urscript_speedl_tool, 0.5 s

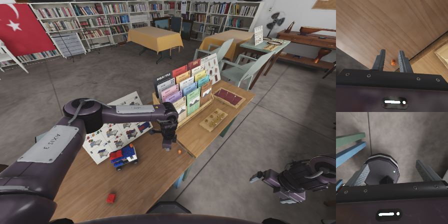R 448 612 101, 0 100 -1, 77 0 -63, 110. L 0 626 321, -1 100 0, 16 0 99, 30. Base. Head 0 46. Camera 716, 0 72 70, 100 0 0

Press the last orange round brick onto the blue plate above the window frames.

speedl(in_tool([0.000, 0.000, 0.000, 0.00, 0.00, 0.00]), a=5) # right
rq_move(0) # right
speedl(in_tool([-0.134, 0.019, 0.060, 0.00, 0.00, -0.66]), a=5) # left
rq_move(185) # left
set_base([0.000, 0.000, 0.000])
set_head([0.00, 0.00])
